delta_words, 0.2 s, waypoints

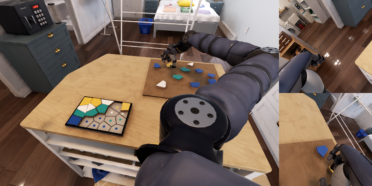R 171 437 691, 0 100 -1, -51 1 86, 31, tips 16 15 107, 16 79 108, 6 44 74, -10 40 66, -21 39 59. L -486 265 196, -1 100 0, 88 1 -48, 96, tips 15 12 123, 21 -106 124, 4 -106 125, -13 -107 122, -28 -104 102. Base. Head -61 44. Camera 498, 0 70 72, 100 0 0

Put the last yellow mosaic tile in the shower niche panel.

R right 34 down 2 away 42 cw 8 close 1t500500500i500500500m500500499r500500500l500500500 L right 0 tipaway 0 B500500500 E500500
